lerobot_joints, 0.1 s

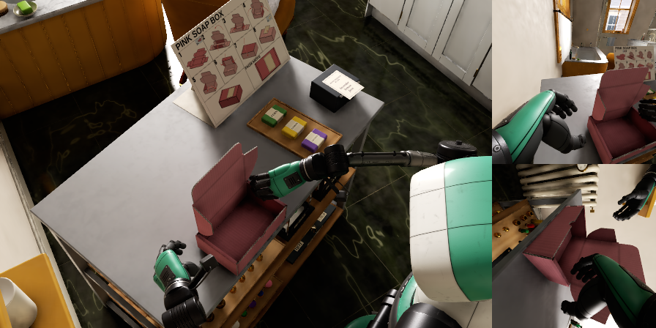R joints 41 48 -39 119 40 -51 -45, 569 -129 838, 72 -17 -67, 18 98 -6, 53, tips 15 12 124, 22 81 125, 4 78 125, -12 78 122, -29 82 110. L joints 31 35 0 116 60 -74 35, 555 187 930, 8 -64 -76, -100 -1 -10, 47, tips 15 -16 125, 21 -78 125, 4 -78 126, -12 -78 122, -27 -80 109. Torso joints 178. Base. Camera 173 475 1904, 36 -47 -81, -80 -60 -1
{"right_j1.pos": 41.0, "right_j2.pos": 48.4, "right_j3.pos": -39.3, "right_j4.pos": 119.5, "right_j5.pos": 40.3, "right_j6.pos": -51.4, "right_j7.pos": -44.5, "right_grip.pos": 55, "right_thumb_x.pos": 14.8, "right_thumb_y.pos": 11.8, "right_thumb_z.pos": 124.0, "right_index_x.pos": 22.3, "right_index_y.pos": 81.4, "right_index_z.pos": 125.4, "right_middle_x.pos": 3.5, "right_middle_y.pos": 78.3, "right_middle_z.pos": 124.8, "right_ring_x.pos": -12.2, "right_ring_y.pos": 78.2, "right_ring_z.pos": 121.6, "right_little_x.pos": -28.7, "right_little_y.pos": 81.7, "right_little_z.pos": 110.5, "left_j1.pos": 30.7, "left_j2.pos": 34.5, "left_j3.pos": 0.1, "left_j4.pos": 115.6, "left_j5.pos": 59.8, "left_j6.pos": -74.5, "left_j7.pos": 34.6, "left_grip.pos": 49, "left_thumb_x.pos": 15.0, "left_thumb_y.pos": -16.2, "left_thumb_z.pos": 124.8, "left_index_x.pos": 21.1, "left_index_y.pos": -77.9, "left_index_z.pos": 125.3, "left_middle_x.pos": 3.9, "left_middle_y.pos": -77.5, "left_middle_z.pos": 125.5, "left_ring_x.pos": -12.4, "left_ring_y.pos": -77.9, "left_ring_z.pos": 121.9, "left_little_x.pos": -27.0, "left_little_y.pos": -79.9, "left_little_z.pos": 109.3, "t1.pos": 178.0, "forward.pos": 0.0, "left.pos": 0.0, "turn_left.pos": 0.0}

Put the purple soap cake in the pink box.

{"right_j1.pos": 36.9, "right_j2.pos": 47.5, "right_j3.pos": -33.8, "right_j4.pos": 121.7, "right_j5.pos": 32.9, "right_j6.pos": -57.5, "right_j7.pos": -28.1, "right_grip.pos": 70, "right_thumb_x.pos": 15.0, "right_thumb_y.pos": 5.1, "right_thumb_z.pos": 123.9, "right_index_x.pos": 21.7, "right_index_y.pos": 88.2, "right_index_z.pos": 125.3, "right_middle_x.pos": 3.5, "right_middle_y.pos": 87.5, "right_middle_z.pos": 125.7, "right_ring_x.pos": -12.4, "right_ring_y.pos": 88.3, "right_ring_z.pos": 121.5, "right_little_x.pos": -27.5, "right_little_y.pos": 89.2, "right_little_z.pos": 108.8, "left_j1.pos": 30.7, "left_j2.pos": 34.5, "left_j3.pos": 0.1, "left_j4.pos": 115.6, "left_j5.pos": 59.8, "left_j6.pos": -74.4, "left_j7.pos": 34.6, "left_grip.pos": 48, "left_thumb_x.pos": 14.9, "left_thumb_y.pos": -16.2, "left_thumb_z.pos": 124.8, "left_index_x.pos": 21.1, "left_index_y.pos": -78.0, "left_index_z.pos": 125.3, "left_middle_x.pos": 4.0, "left_middle_y.pos": -76.9, "left_middle_z.pos": 125.1, "left_ring_x.pos": -12.4, "left_ring_y.pos": -77.8, "left_ring_z.pos": 121.8, "left_little_x.pos": -27.7, "left_little_y.pos": -79.4, "left_little_z.pos": 109.5, "t1.pos": 177.9, "forward.pos": 0.1, "left.pos": 0.0, "turn_left.pos": 0.0}
